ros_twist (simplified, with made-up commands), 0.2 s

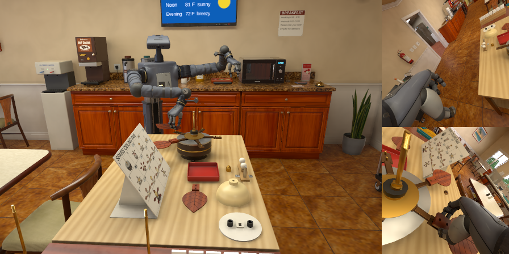R 606 -187 911, -4 -2 -100, 30 -96 1, 28, tips 14 25 124, 24 67 125, 5 68 125, -10 43 56, -22 42 51. L 520 373 1176, 17 0 -98, -98 -1 -17, 37, tips 15 -11 124, 15 -82 125, 7 -43 74, -10 -40 66, -22 -39 60. Base. Camera 1973 -985 1437, -79 53 -32, 56 83 -1

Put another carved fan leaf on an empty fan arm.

right_twist: {linear: {x: 0.011, y: 0.000, z: -0.006}, angular: {x: 0.03, y: 0.00, z: -0.05}}
right_gripper: {position: 0.013}
right_thumb: {thumb_x: 0.000, thumb_y: 0.000, thumb_z: 0.000}
right_index: {index_x: 0.000, index_y: 0.000, index_z: 0.000}
right_middle: {middle_x: 0.000, middle_y: 0.000, middle_z: 0.000}
right_ring: {ring_x: 0.000, ring_y: 0.000, ring_z: 0.000}
right_little: {little_x: 0.000, little_y: 0.000, little_z: 0.000}
left_twist: {linear: {x: 0.000, y: 0.000, z: 0.000}, angular: {x: 0.00, y: 0.00, z: 0.00}}
left_gripper: {position: 0.037}
left_thumb: {thumb_x: 0.000, thumb_y: 0.000, thumb_z: 0.000}
left_index: {index_x: 0.000, index_y: 0.000, index_z: 0.000}
left_middle: {middle_x: 0.000, middle_y: 0.000, middle_z: 0.000}
left_ring: {ring_x: 0.000, ring_y: 0.000, ring_z: 0.000}
left_little: {little_x: 0.000, little_y: 0.000, little_z: 0.000}
cmd_vel: {linear: {x: 0.000, y: 0.000}, angular: {z: 0.00}}
